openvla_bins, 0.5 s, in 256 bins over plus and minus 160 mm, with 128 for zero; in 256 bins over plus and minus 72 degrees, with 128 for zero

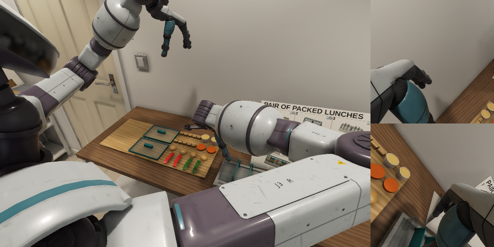R 196 112 865, 37 87 32, 50 -48 72, 45, tips 22 13 154, 21 103 155, 9 54 93. L -37 -315 863, 6 82 57, -66 46 -59, 119, tips 22 14 152, 30 -130 154, 6 -130 154. Base. Camera 716, -6 -82 -57

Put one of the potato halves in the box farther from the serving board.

71 113 164 140 117 150 81 128 133 128 128 124 128 128 127 128 128 128 128 128 128 128 255 128 128 128 128 128 128 128 128 128 128 128 128
